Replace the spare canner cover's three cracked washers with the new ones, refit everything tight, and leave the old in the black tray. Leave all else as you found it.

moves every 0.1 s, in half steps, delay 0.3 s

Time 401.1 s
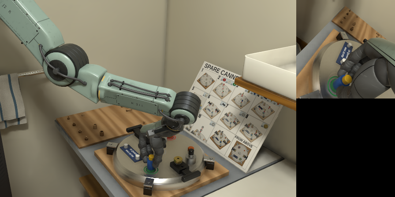C523 R506646470499600499456500590016t518537648i532573650m508572649r487548576e444570467

R498500499500590500500
R498500499500588500500r500501497
R498500499499584497500
R496500498499578497500
R497500501498574499500i498489496m500494497r500502499
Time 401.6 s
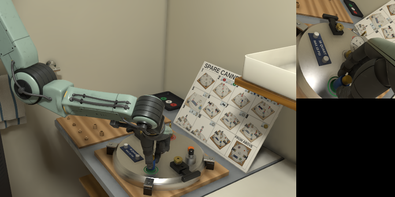C523 R506646470499600500538500593016t518537648i531573650m508571649r487549571e420584470

R497500501498568499500
R497500501498562499500
R497498501498560499500
R497498501498556499500
R497500501498554499500
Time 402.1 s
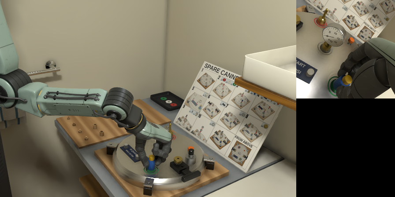C523 R506646470499600500590500544016t518537648i532573650m508571649r487552568e400591479

R497500501498554499500
R499500502498554499500
R499500502500552500500
R499498502500552500500
R499498502497554501500t505517495i497488496
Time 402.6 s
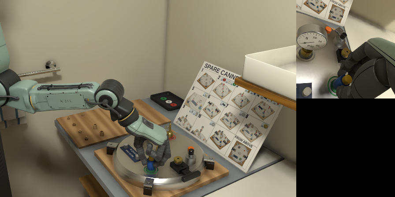C523 R506646470500600501600500496016t518537648i532573650m508571649r487552568e391592483

R499500502497556501500
R499500502499558502500
R499500502499560502500
R499500502499566502500
R500500504499570502500
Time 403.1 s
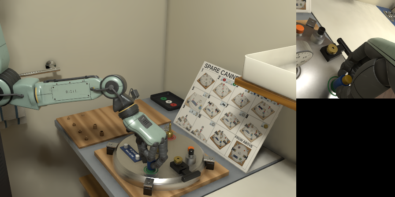C523 R506646470501600501582500443016t519537648i531573650m508571649r487552568e392592485

R500500504499574502500
R501500503499578502500
R501500503499574502500
R501498503498566504500
R501498503500548504500
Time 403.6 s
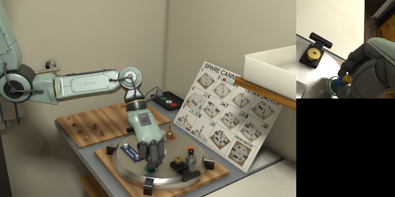C523 R505646470501600501532500405016t520537648i531573650m508571649r487552568e405590488

R502498501501532503500i498487496m500495498
R502498501500518500500
hold
hold
R502500501501498503500t503512497i497490497m500497499
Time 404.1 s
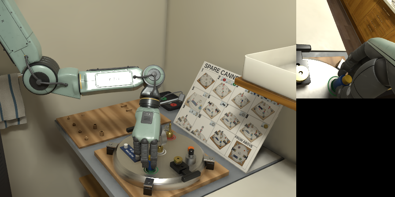C523 R505646470501600500480500402016t519537648i531573650m508571649r487552568e422584490

Rt501505499i499496499m500499500
R500500500500494500500t500499500i501500500m500500499
R500500500500490500500i501500500m500500499
R500500500500480500500i500501500m500501500
R500500500500466500500t500499500m500501500
